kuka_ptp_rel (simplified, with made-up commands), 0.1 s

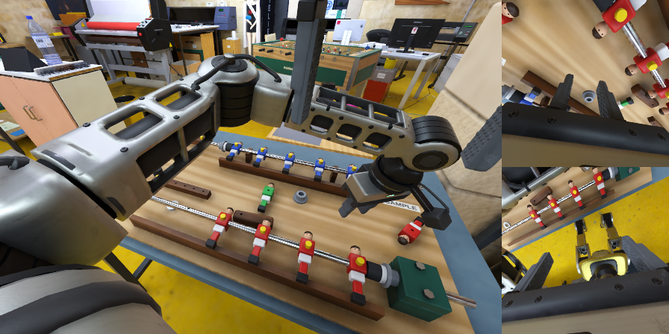R joints 139 8 -88 91 -41 97 -94, 277 37 417, 0 0 -100, 0 -100 0, 110. L joints 98 6 -102 84 87 -87 -58, 470 0 137, 16 17 -97, -71 71 0, 38. Torso joints 400. Base. Head 33 39. Camera 112 46 484, 65 42 -63, 54 -84 0

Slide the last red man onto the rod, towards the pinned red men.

L: PTP_REL {A1 -0.11, A2 -1.80, A3 -0.55, A4 -2.15, A5 -0.77, A6 2.24, A7 -8.13}
